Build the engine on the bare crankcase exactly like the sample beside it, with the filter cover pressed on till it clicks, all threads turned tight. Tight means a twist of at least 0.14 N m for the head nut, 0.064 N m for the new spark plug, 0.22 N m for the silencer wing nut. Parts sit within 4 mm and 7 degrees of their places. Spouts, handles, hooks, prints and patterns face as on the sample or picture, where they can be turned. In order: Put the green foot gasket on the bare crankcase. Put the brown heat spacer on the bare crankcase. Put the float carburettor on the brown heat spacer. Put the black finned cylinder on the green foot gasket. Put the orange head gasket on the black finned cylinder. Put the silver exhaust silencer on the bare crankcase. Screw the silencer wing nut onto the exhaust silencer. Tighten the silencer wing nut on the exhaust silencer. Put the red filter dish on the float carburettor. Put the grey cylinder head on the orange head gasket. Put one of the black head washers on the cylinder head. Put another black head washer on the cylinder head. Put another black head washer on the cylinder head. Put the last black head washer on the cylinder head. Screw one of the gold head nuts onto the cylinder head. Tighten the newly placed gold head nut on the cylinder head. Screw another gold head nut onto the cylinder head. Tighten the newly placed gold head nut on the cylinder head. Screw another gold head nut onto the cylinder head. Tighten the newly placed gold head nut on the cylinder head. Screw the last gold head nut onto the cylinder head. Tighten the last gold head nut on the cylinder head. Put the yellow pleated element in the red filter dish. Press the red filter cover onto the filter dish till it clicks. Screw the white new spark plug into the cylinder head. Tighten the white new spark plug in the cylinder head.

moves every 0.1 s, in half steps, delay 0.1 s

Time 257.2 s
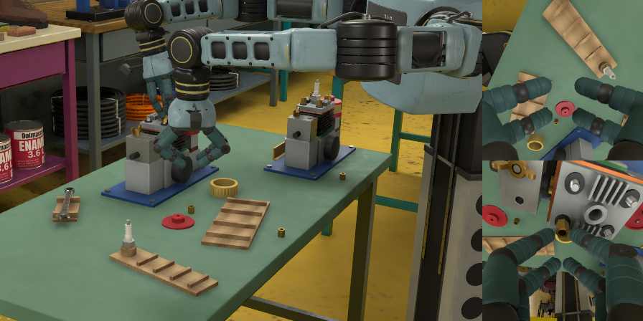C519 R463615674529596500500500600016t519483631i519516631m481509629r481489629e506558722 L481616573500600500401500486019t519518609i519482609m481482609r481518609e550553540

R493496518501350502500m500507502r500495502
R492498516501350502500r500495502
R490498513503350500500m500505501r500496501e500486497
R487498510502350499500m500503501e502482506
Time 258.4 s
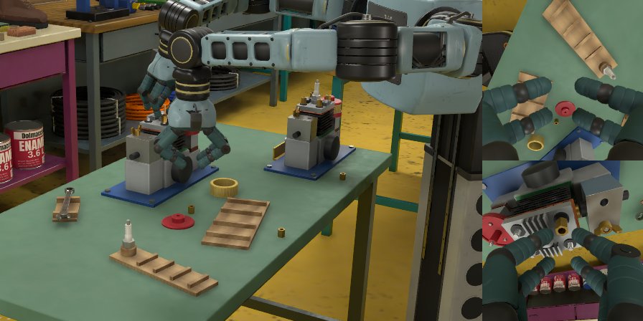C519 R455615676477596517441500420018t519483631i519517631m481517631r481483631e510554731 L481616573500600500401500486019t519518609i519482609m481482609r481518609e550553540

R501500482501350502500e522504541
R504498482500350500500
R507496482500350500500
R512498486500350500500
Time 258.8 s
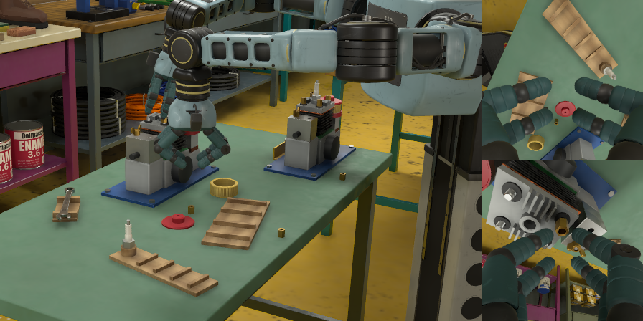C519 R454615673472596493523500403018t519483631i519517631m481517631r481483631e514554739 L481616573500600500401500486019t519518609i519482609m481482609r481518609e550554540

R516500488498348501500
R517506493498348501500e494516492
R518510494498356501500e487516482
R515510497498398501500e487510482
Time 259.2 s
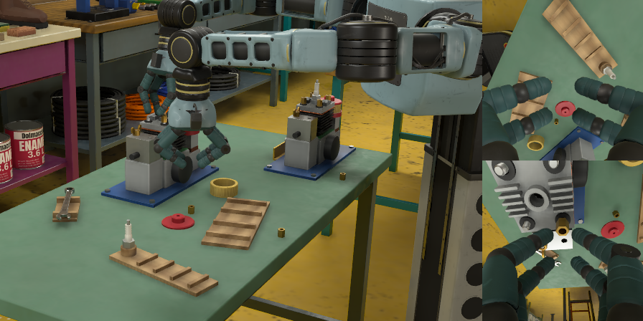C519 R457615670490596473594500465018t519483631i519517631m481517631r481483631e515558740 L481616573500600500401500486019t519518609i519482609m481482609r481518609e550553540

R510506500498444501500
hold
hold
R503498500
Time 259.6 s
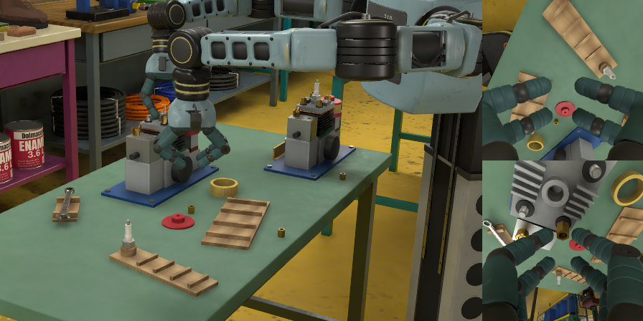C519 R458616670500595470600500499018t519483631i519517631m481517631r481483631e514558739 L481616573500600500401500486019t519518609i519482609m481482609r481518609e550553540

hold
R502498499501502502500t500505500i500494500m500495500r500504500
R502498499501506502500
R502498499501508502500m500495500r500504500
R503498500500508500500t500501500i500498499m500499499r500501500
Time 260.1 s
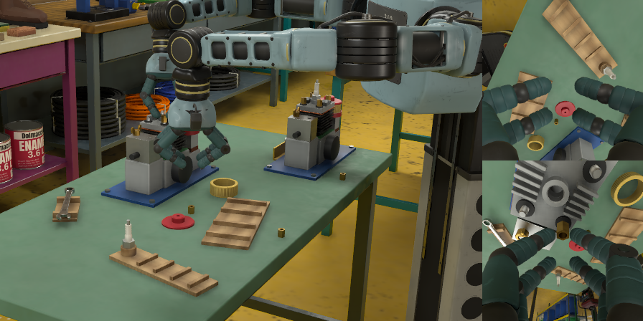C519 R458616670499596471600500498012t519486631i519514631m481515631r481485631e514558739 L481616573500600500401500486019t519518609i519482609m481482609r481518609e550553540

R503498500500506500500t500503498i500493497m500495498r500504498
R502498499500504500500t500506497i500489495m500491496r500509496
R497500500500530500500t500508496i500487494m500489495r500511495
R493498500500574500500
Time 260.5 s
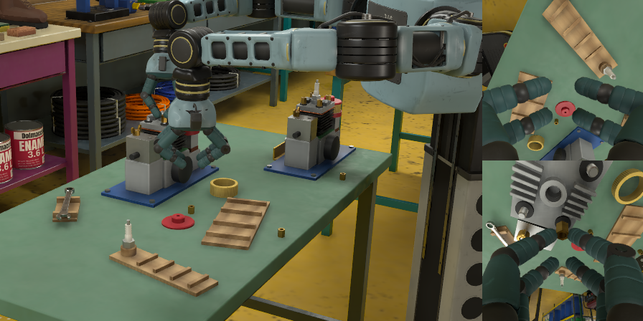C519 R458616670498596471600500494009t519487630i519513631m481510630r481489629e515558739 L481616573500600500401500486019t519518609i519482609m481482609r481518609e550553540

R488498504500616500500i500487495e507486510
R488498507500640500500t500507498m500495498r500505498
R488498511500648500500
R491498514498650501500
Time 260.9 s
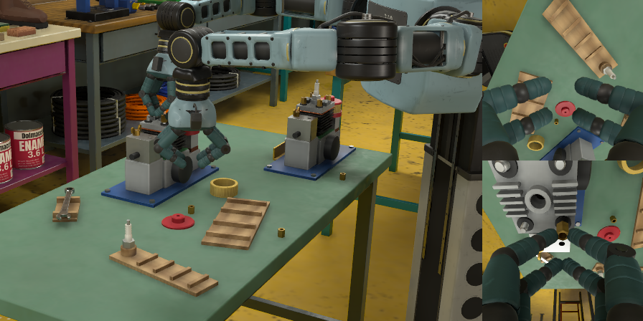C519 R456617670484596476583500444008t519488630i519512631m481506628r481493628e516557741 L481616573500600500401500486019t519518609i519482609m481482609r481518609e550553540

R495498516498650501500e483486470
R496498518500650503500
R501498519501652502500
R504498519501652502500
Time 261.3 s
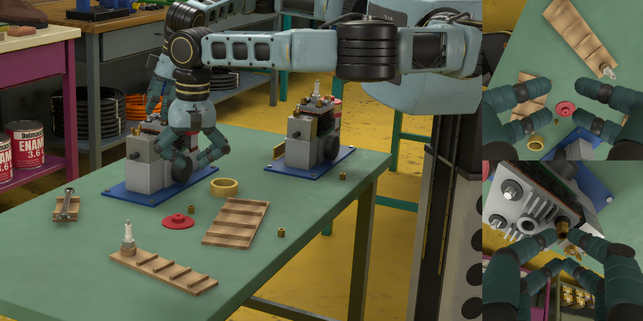C519 R454617674471596500500500400008t519488630i519512631m481506628r481493628e513554736 L481616573500600500401500486019t519518609i519482609m481482609r481518609e550554540

R509498518498652501500e472496441
R513498515498650501500
R517498513498650501500
R519498509501650502500
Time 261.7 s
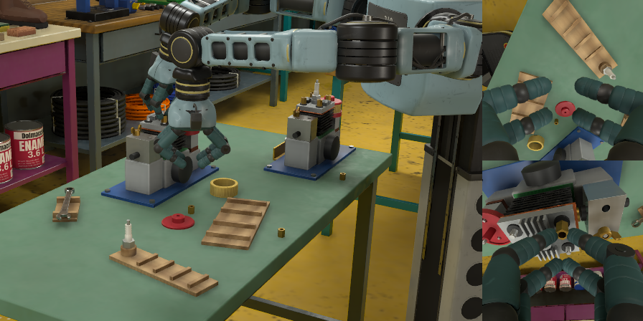C519 R456616677481596522423500436008t519488631i519512631m481506628r481493628e508554727 L481616573500600500401500486019t519518609i519482609m481482609r481518609e550553540

R519498506501650502500e483512450
R521498502500650500500e487508455
R522500499500650500500
R521500495500650500500
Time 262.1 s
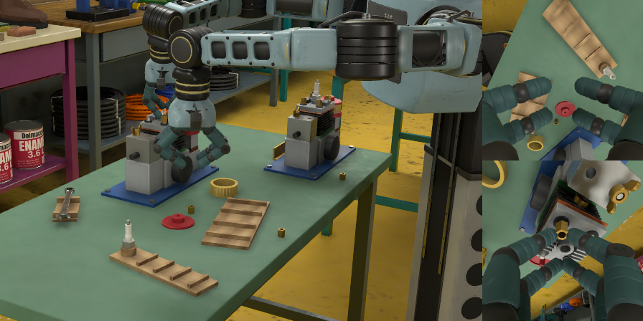C519 R459616678502596529400500507008t519487631i519512631m481506628r481493628e506555721 L481616573500600500401500486019t519518609i519482609m481482609r481518609e550553540

R520498490500650500500
R517498485501650502500e499514498
R514498485501650502500e500510510
R510498483500650500500e504506522
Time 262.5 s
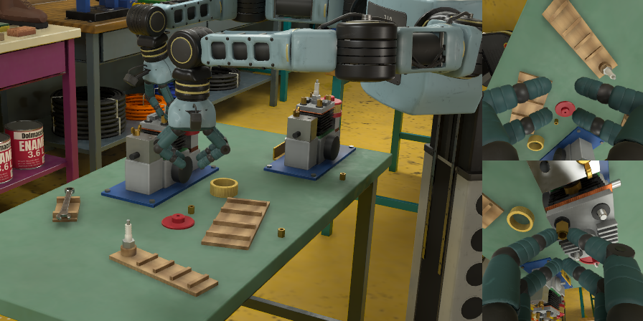C519 R462617676525596515450500587008t519488631i519512631m481506628r481493628e506558720 L481616573500600500401500486019t519518609i519482609m481482609r481518609e550553540

R504498482500650500500
R500498483500650500500
R498498487500624500500
R498498491500578500500
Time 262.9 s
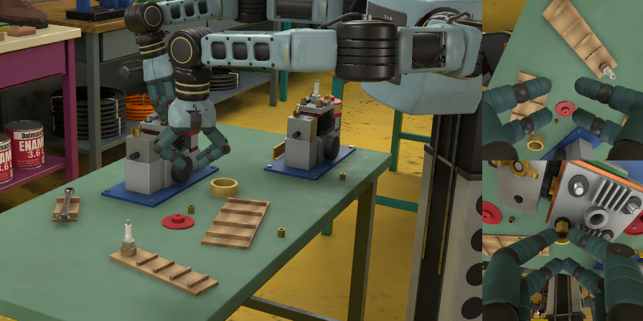C519 R462617672527596491533500594008t519488631i519512631m481506628r481493628e508560726 L481616573500600500401500486019t519518609i519482609m481482609r481518609e550553540

hold
hold
hold
hold
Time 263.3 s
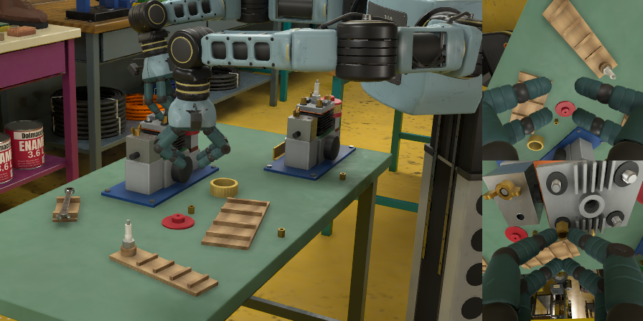C519 R462617672524596485555500584008t519488631i519512631m481506628r481493628e509560728 L481616573500600500401500486019t519518609i519482609m481482609r481518609e550553540

R503496500500494500500t500506498i500491496m500496499r500504499
R504492502500482500500t500502500i500497499m500499500r500501500
R505488506500442500500t500499500i500501500m500501500r500499500
R508488511500398500500t500497500i500503500m500503500r500497500e485490459
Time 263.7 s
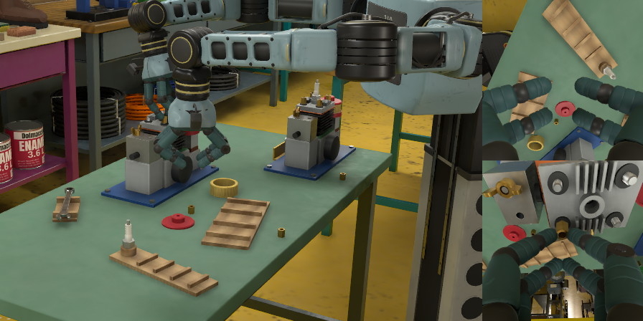C519 R462616672526596486550499587009t519487631i519513631m481506629r481493628e509560728 L481616573500600500401500486019t519518609i519482609m481482609r481518609e550553540

R506490515500366500500t500497500i500503500m500504500e483490450
R503494518500354500500t500497500i500503500m500503500e486490453
R499498518500350500500i500503500m500505501r500496501e488490460
R496498518502350499500m500506502r500494502e493490473
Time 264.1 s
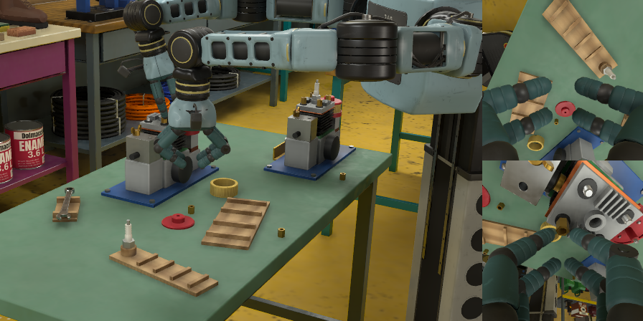C519 R463615675528596506478500598016t519484631i519516631m481510629r481490628e506558722 L481616573500600500401500486019t519518609i519482609m481482609r481518609e550553540

R492498516502350499500t500499500m500506502r500494502e497486485 Le498498504
R488498511500350500500r500495502e500484497
R486500508500350500500m500503501
R485498506500348500500r500498501
